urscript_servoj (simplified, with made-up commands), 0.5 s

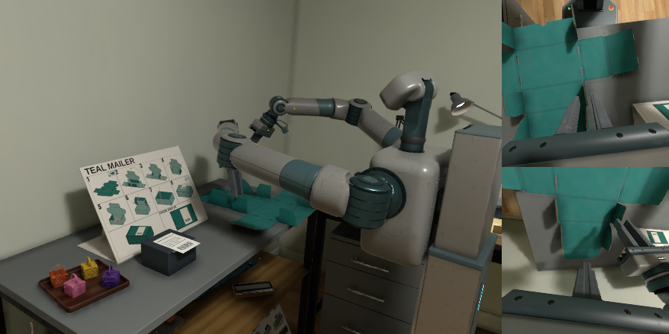R joints 111 35 -103 85 -80 60 -134, 778 -144 978, 42 31 -85, -15 95 27, 0. L joints 96 3 -94 53 -73 97 -120, 693 -13 858, -20 -3 -98, -16 99 0, 28. Torso joints 542. Camera -251 1096 1369, 60 -75 -27, -77 -63 5
right: servoj([1.9448, 0.6037, -1.7972, 1.4883, -1.4014, 1.0454, -2.3468])
right: rq_move(255)
left: servoj([1.6826, 0.0600, -1.6333, 0.9273, -1.2721, 1.6948, -2.1028])
left: rq_move(200)
set_torso([0.542])

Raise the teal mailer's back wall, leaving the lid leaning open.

right: servoj([1.9619, 0.6103, -1.7951, 1.5236, -1.4060, 1.0535, -2.3152])
left: servoj([1.6372, 0.0722, -1.6490, 0.9579, -1.2994, 1.6476, -2.0858])
left: rq_move(255)
